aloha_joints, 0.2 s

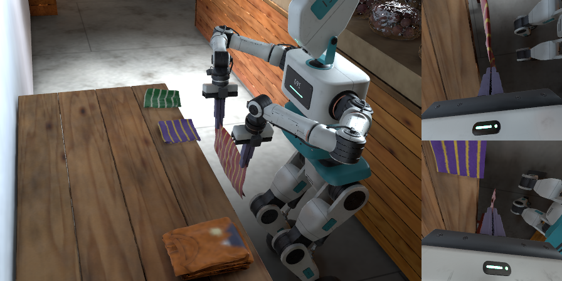R joints 100 42 -89 114 -79 82 -17, 408 -100 902, 4 21 -98, -100 1 -4, 2. L joints 107 53 -97 116 -74 80 -28, 409 166 902, 3 -21 -98, -100 0 -3, 2. Torso joints 262. Base. Camera 1015 1431 1864, -30 -79 -53, -95 32 6
[1.860, 0.925, -1.689, 2.022, -1.296, 1.396, -0.495, 0.02, 1.748, 0.729, -1.554, 1.993, -1.371, 1.429, -0.297, 0.02, 0.262, 0.000, 0.000, 0.000]

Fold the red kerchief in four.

[1.850, 0.925, -1.693, 2.027, -1.307, 1.388, -0.493, 0.00, 1.738, 0.732, -1.559, 1.997, -1.379, 1.421, -0.297, 0.00, 0.263, 0.000, 0.000, 0.000]
